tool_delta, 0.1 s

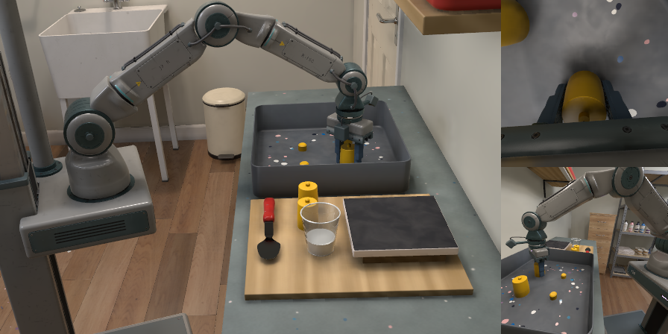R 214 712 1388, 0 100 1, 73 1 -69, 45. Base. Camera 734, -3 46 89, 100 6 0

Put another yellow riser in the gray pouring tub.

R500501499500500500521 B500500500
